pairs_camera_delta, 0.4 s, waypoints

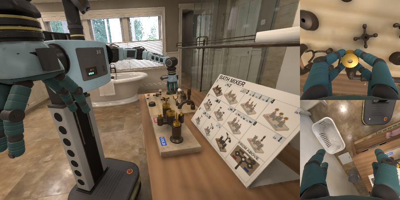R -180 39 244, 7 93 36, 29 -36 89, 112, tips 19 -66 131, 19 66 131, -19 66 131, -19 -66 131. L 170 -63 1027, 8 93 36, -20 -34 92, 19, tips 19 18 130, 19 -18 130, -19 -18 130, -19 18 130. Base. Camera 416, -7 -93 -36

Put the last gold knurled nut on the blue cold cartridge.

R: position x=+1 y=+1 z=+0 | L: position x=-17 y=-5 z=-111 rotation rx=-2.4 ry=-32.9 rz=-12.4 grip=-15 thumb thumb_x=-1 thumb_y=-9 thumb_z=-4 index index_x=+0 index_y=+16 index_z=-6 middle middle_x=+0 middle_y=+15 middle_z=-6 ring ring_x=+0 ring_y=-15 ring_z=-6 | base forward=+0 left=+0 turn_left=+0.0
